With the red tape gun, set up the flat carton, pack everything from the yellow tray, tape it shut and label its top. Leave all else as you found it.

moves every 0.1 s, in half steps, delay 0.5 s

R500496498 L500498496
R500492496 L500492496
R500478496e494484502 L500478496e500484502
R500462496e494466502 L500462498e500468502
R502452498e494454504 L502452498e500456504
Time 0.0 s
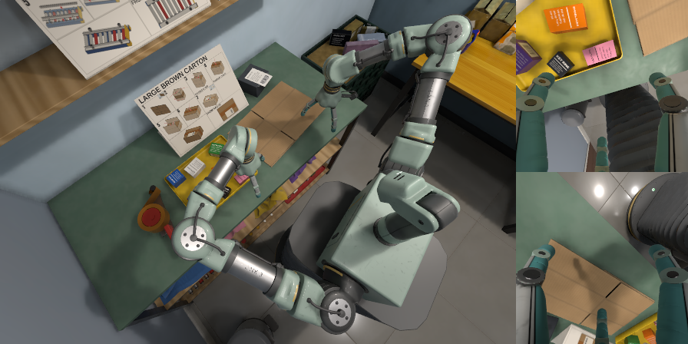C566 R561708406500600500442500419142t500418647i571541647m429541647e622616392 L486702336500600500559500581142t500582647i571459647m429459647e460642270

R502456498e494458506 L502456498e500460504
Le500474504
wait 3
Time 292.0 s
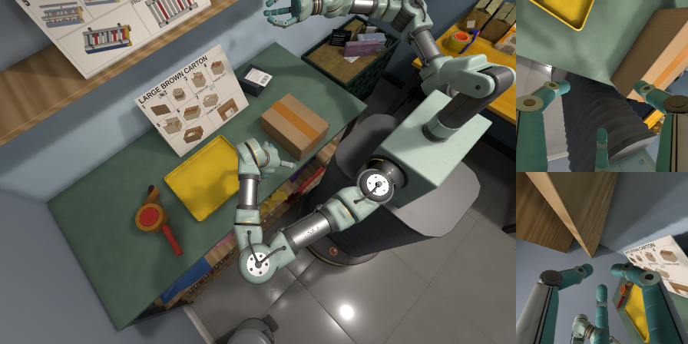C566 R507635460405490471494599486032t500476647i520512647m479512647e633650469 L511700347534588532473476594104t500560647i552470647m448470647e496661259

hold
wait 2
R504500500
R502512502500504500500
R496536506500508498500
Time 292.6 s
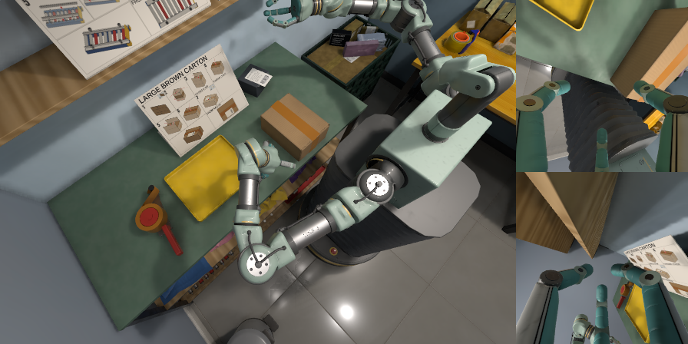C566 R507635460405490471494599486032t500476647i520512647m479512647e633650469 L511700347534588532473476594104t500560647i552470647m448470647e496661259

R490566510500512498500
R484600516500518496500
R484632518500524494500
R486660518502530490500
R494680516502536488500
R506694512504538486500
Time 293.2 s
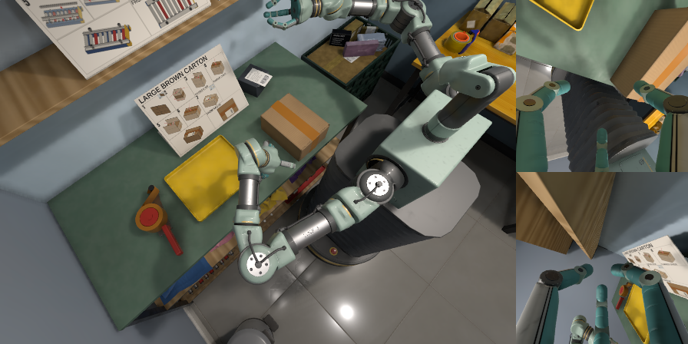C566 R507638460404491473494599486032t500476647i520512647m479512647e633651469 L511700347534588532473476593104t500560647i552470647m448470647e496661259

R518700508504540484500e512636484
R532698504504540482500e518636478
R542688500504538480500e524630472
R550672496504536478500e526620468
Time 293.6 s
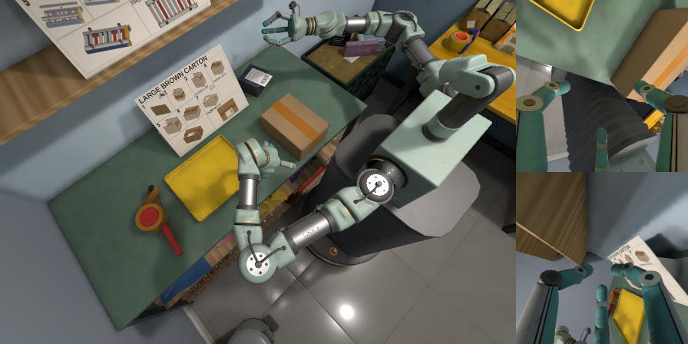C566 R504658463401494485496599487032t500476647i520512647m479512647e633663470 L511700347534588532473476593104t500560647i552470647m448470647e496661259

R552652492506532478500e526606468
R552626490506528482500e524588470
R546598490506522484500e520568474
R534566492504516490500
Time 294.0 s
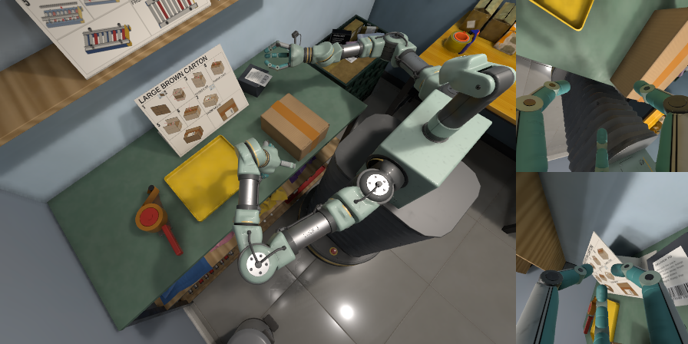C566 R506689466400503506502599489032t500476647i520512647m479512647e634682468 L511700347534588532473476593104t500560647i552470647m448470647e496661259

R522536498502510494500
R512516498
hold
hold
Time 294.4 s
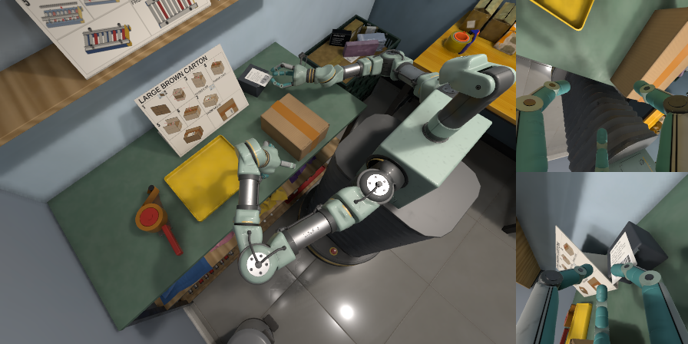C566 R513713465404513523512599491032t500476647i520512647m479512647e639700464 L511700347534588532473477593104t500560647i552470647m448470647e496661259

hold
R500500500t500501500i499499500m501500500
R482510502502500502500t500503499i496497499m504498499
R462520506504500504500t500511496i487492494m513492494
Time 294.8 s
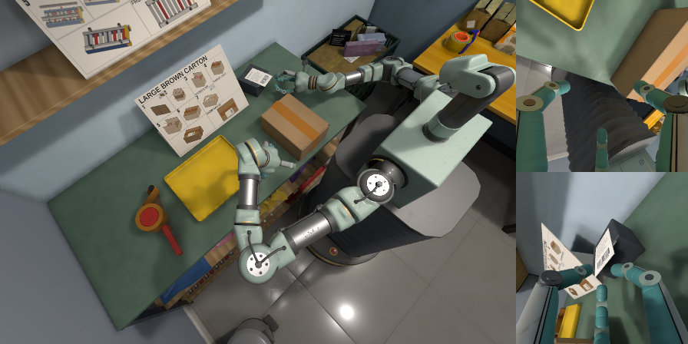C566 R517720465406517528515599491032t500476647i520512647m479512647e641706461 L511700347534588532473476593104t500560647i552470647m448470647e496661259

R454520510t500503499i496497498m504497498
R456512512502500504500t500509496i488493494m512493494
R462504512t500496502i506503503m495503503
R468498512
R478496510i508505504
hold
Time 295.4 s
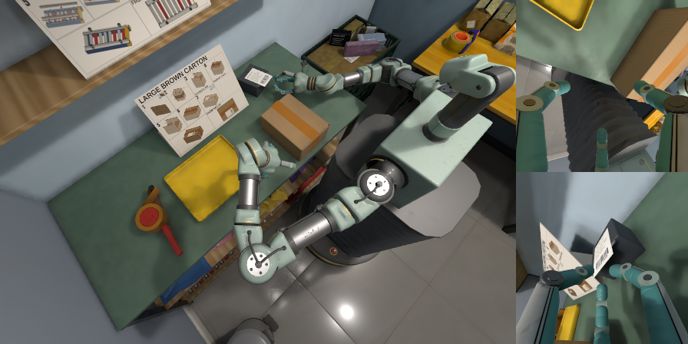C566 R514721465405516529514599492023t500480645i516509645m483510645e639707460 L511700347534588532473476593104t500560647i552470647m448470647e496661259

hold
hold
hold
hold
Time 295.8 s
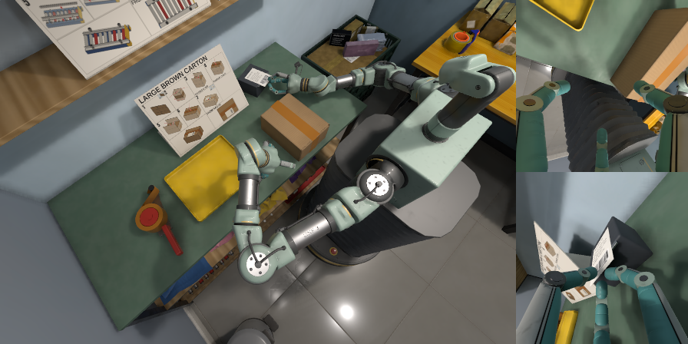C566 R507723467405514529512599493018t500482645i514508645m486508645e633709458 L511700347534588532473477594104t500560647i552470647m448470647e496661259

hold
R502498500
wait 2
Rt500503500i497498500m503499500
Rt500504500i496498500m504498500
Rt500504500i496498500
Rt500504500i496498500m504498500
Rt500504500i496498500m504498500
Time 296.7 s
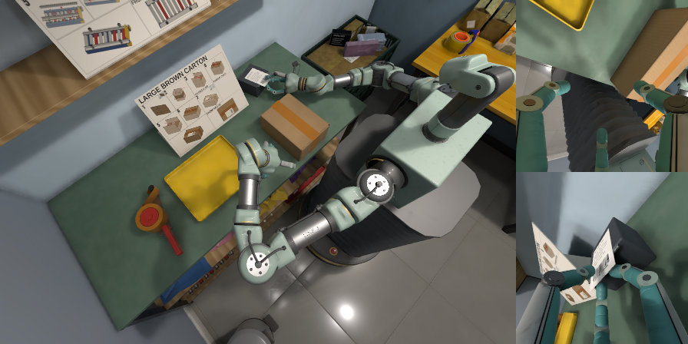C566 R506723468405514529512599493024t500480646i518510646m483510646e631708457 L511700347534588532473476593104t500560647i552470647m448470647e496661259

Rt500504500i496498500m504498500
Rt500504500i496497500m504498500
Rt500504500i496497500m504498500
Rt500504500i496497500m504497500
Rt500504500i495498500m504497500
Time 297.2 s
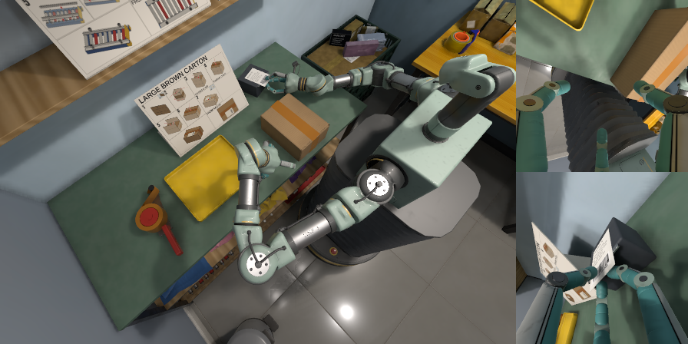C566 R506723468405514529512599493016t500484646i514508646m486508646e631709457 L511700347534588532473476593104t500560647i552470647m448470647e496661259

Rt500499500i495497500m504497500
Rt500502499i497498498m503498498
Rt500505497i494496495m506496495
Rt500509495i490494492m510494492
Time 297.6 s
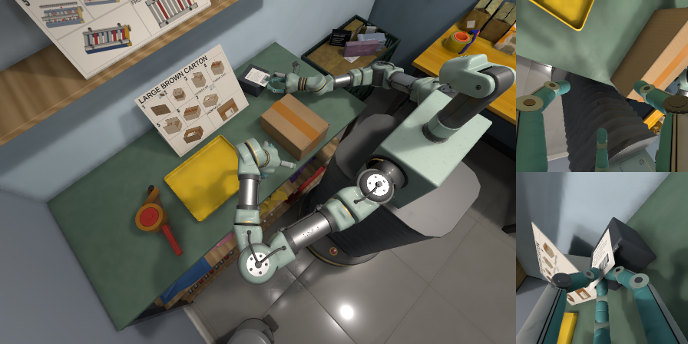C566 R506723468405514529512599493006t500489646i509505647m491506647e631709457 L511700347534588532473476593104t500560647i552470647m448470647e496661259

Rt500509495m511494493
hold
Rt500508496i490495494
hold
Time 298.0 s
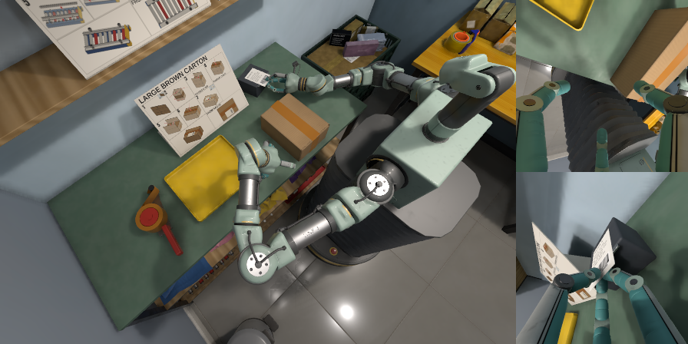C566 R506723468405514529512599493001t500489647i506503648m493504648e631709457 L511700347534588532473476593104t500560647i552470647m448470647e496661259

hold
R512496494
R520494490
R532490482
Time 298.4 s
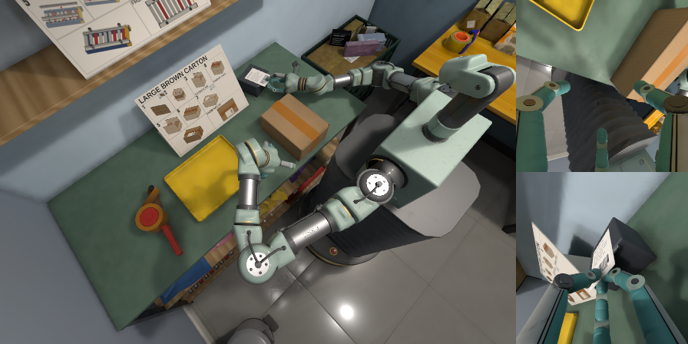C566 R505723468405514529512599493000t500491646i506503646m494503646e631709457 L511700347534588532473476594104t500560647i552470647m448470647e496661259

R544484476
R556476468
R560466468
R556460470
R554456472
